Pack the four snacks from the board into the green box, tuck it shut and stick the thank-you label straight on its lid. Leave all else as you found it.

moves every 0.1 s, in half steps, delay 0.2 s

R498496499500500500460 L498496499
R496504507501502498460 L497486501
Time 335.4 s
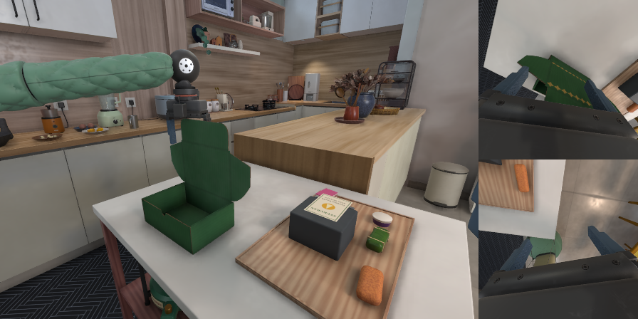C518 R567535284500600500593500463110e634499178 L462543412500600500593500463110e350504356

R492514516504504498460 L495468504500500500460
R486532532505506496460 L479452520501506498460
R482550548508508496474 L459442540502514494460
R478564565512512493500 L432460558502528489460e474500492
R474574574514514493500 L410490569502540487476e457516488
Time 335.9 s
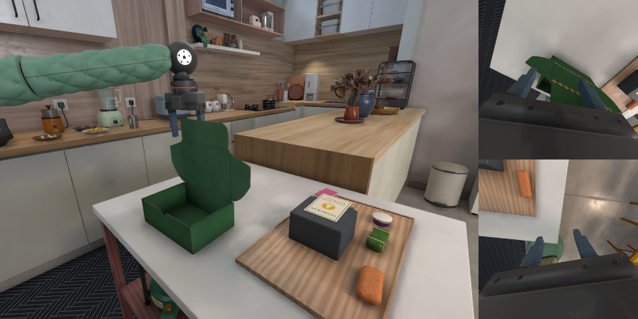C518 R566538287501600502592500461058e634499181 L461538413500600500592500462082e350502356

R473578579514514493500 L399516567503548485500e447532486
R473578579514514493500 L404530560506548485500e450542488
R476576575514514493500 L416532549505542486500e459540489
R478568568514514493500 L431528538504530491500e472528491
R482558558512512493500 L447518529502520494500
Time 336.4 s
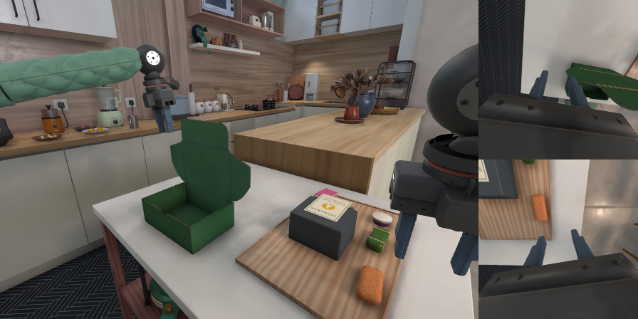C518 R560559308509599513586499449050e633499199 L438538431513599500571491430040e336506351

R486546546511510495500e486508563 L462512520502512497500
R489534534508506496500 L480506511501506498500
R493524524507504497500
R495512514
hold
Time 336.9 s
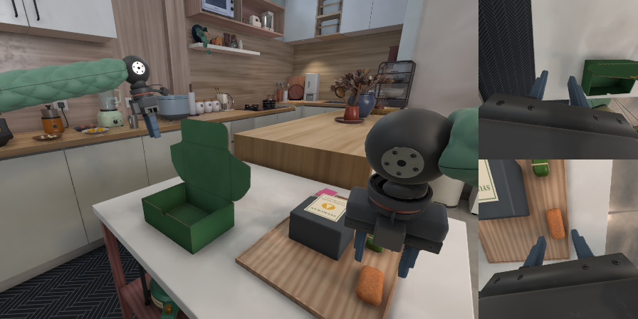C518 R556573321515597520581499442050e631501215 L427543437517598499560489421040e330511349

hold
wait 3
R501496496500502500500 L501494496
R501494496
hold
hold
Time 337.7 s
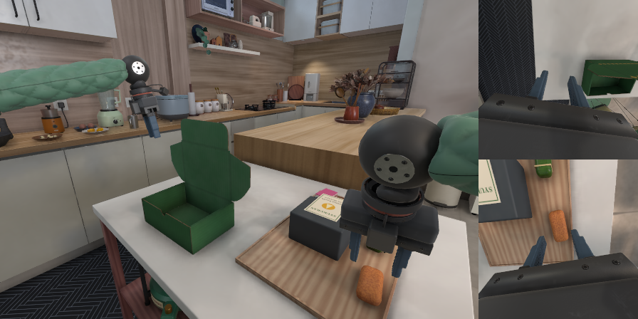C518 R556574322515597521581500441050e630502217 L427543437517599499561489421040e330511349

hold
R502516501 L501496498
R504534505500498500500
R507550507
R509548508
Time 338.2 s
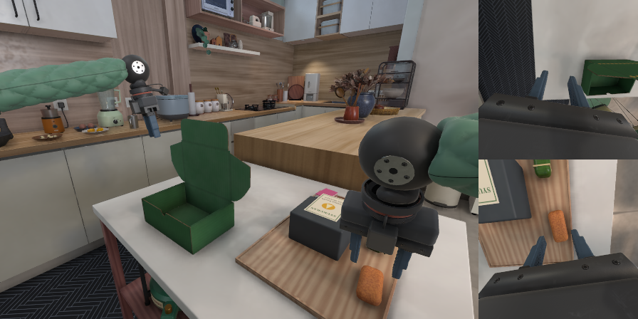C518 R556574322515597521581500441050e630502217 L428542437517599499560489421040e330510349

R507546507e497518519
R505536506
R502520504
R503506499
hold
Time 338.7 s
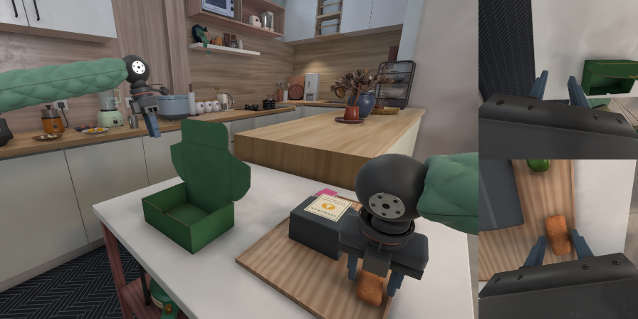C518 R557587324515597521581500442050e630507219 L428542437517599499560489421040e330511349

R499498497500500500497
hold
R498498499500500500497
R501498498
R501498498500500500497
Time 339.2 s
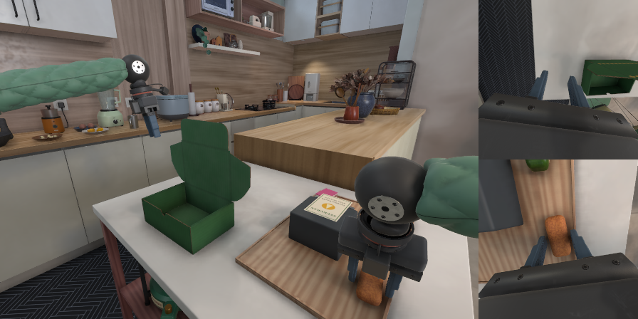C518 R558588325515597521581500442044e630508220 L428542437517599499560489421040e330511349

hold
R499496497500500500497
hold
R499496497502500501497
R501498498
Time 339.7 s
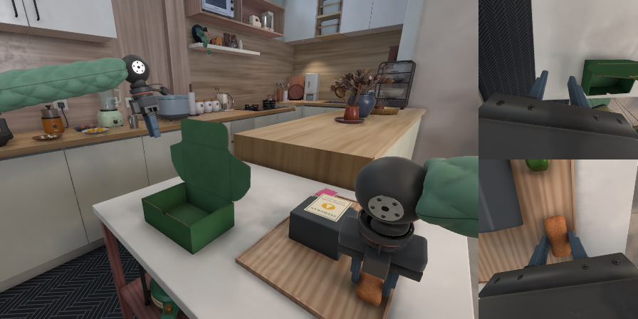C518 R558588325515597520581500442038e630508220 L428542437517599499560489421040e330511349

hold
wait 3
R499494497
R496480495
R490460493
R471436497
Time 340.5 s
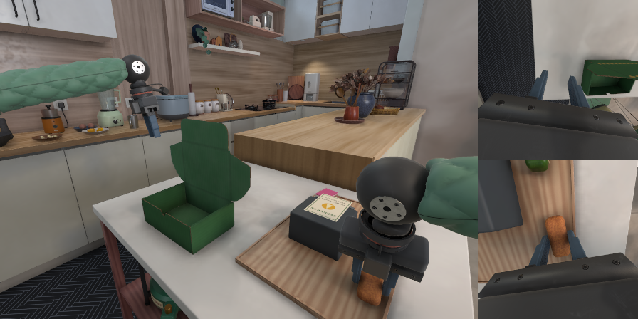C518 R558588325515597521581500442036e630508219 L428542437517599499560489421040e330511349

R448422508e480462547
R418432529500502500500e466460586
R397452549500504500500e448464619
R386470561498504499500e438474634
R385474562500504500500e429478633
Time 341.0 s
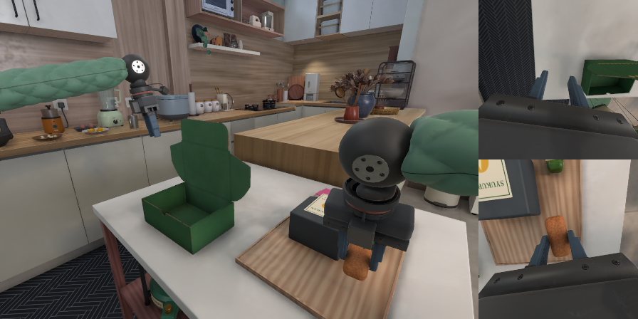C518 R550575325515597521581500442037e627500226 L428542437517599500561489421040e330510349

R386478561500504500500e426484626
R385480560502504501500e420486622
R388484562e418494614
R388486562502502501500e411496609
R388486562500504500500e407498606
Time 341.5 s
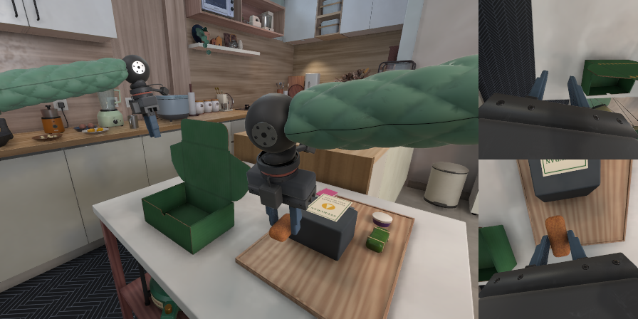C518 R518568343516597520578499438036e610493258 L428542437517599499560489421040e330510349

R389486560e401500600
R393488558502502501500e403504589
R401490554502502501500e408506578
R419490544
R434490537503502499500
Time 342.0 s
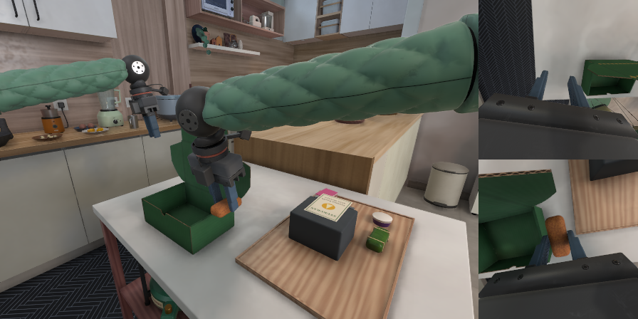C518 R489565359517597519577499436036e586490283 L427542437517599499560489421040e330510349

R450494527
R466494518
R486496507
hold
hold
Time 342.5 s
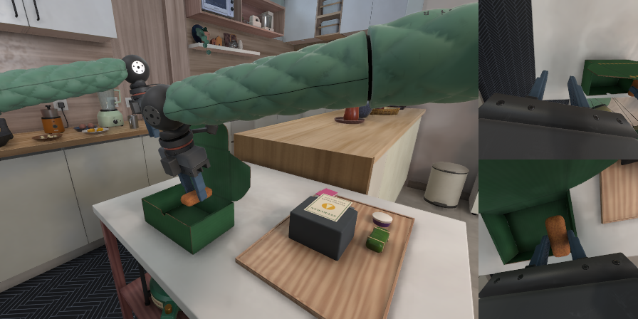C518 R473564368517597520576500435036e571491294 L427542437517599499560489421040e330510349

hold
R503510499
R504526501e493522510
R506552502e494534513
R507566504e495544514
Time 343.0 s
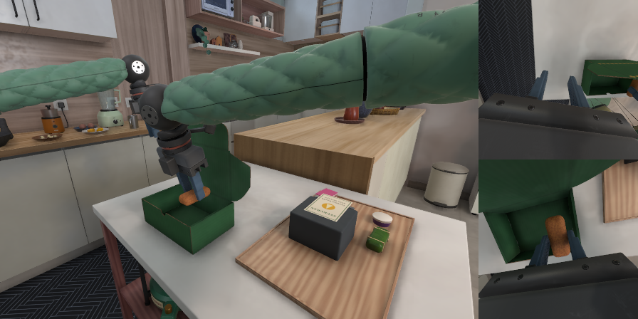C518 R472565369517596520576500435036e571491294 L427542437517599499560489421040e330510349

R508576506e493556517
R507572504e495552514
R506556502e495540511
R504540501
R503524502
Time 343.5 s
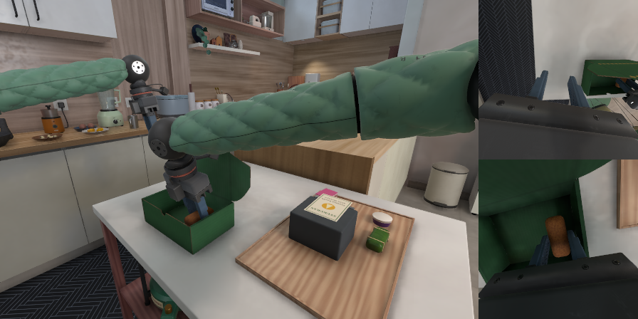C518 R474580370517597520576500435036e571500296 L428542437517599499560489421040e330510349

R503520499500500500508
R501510498
hold
hold
hold
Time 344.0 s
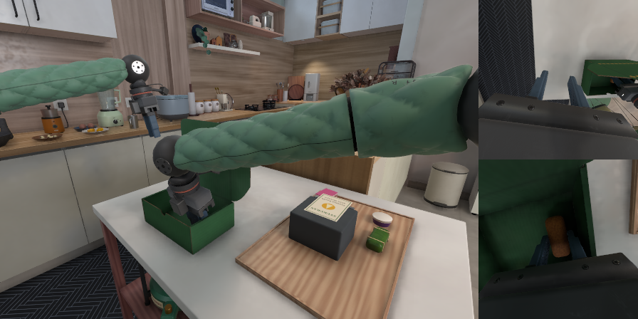C518 R474589371517597520576500435042e570504297 L427542437517599499560489421040e330510349

hold
R501478496
R499454494
R494418491e495466497
R497396486500500500504e498454492
R516384477e515446478
